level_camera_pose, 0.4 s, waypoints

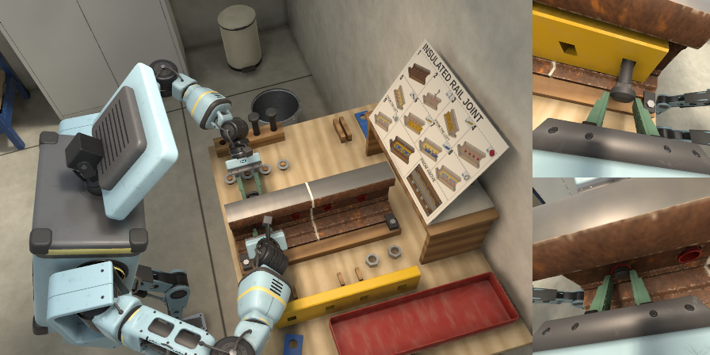R -156 1217 721, -19 58 79, 97 0 23, 30. L -191 1219 865, 18 67 -72, -97 -1 -25, 41. Base. Camera 1316, -9 79 60, 99 12 0
R461804430481558579597500523030 L452805466518567428403499475041 B500500500

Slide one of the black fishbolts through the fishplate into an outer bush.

L454803458513570430404492475027
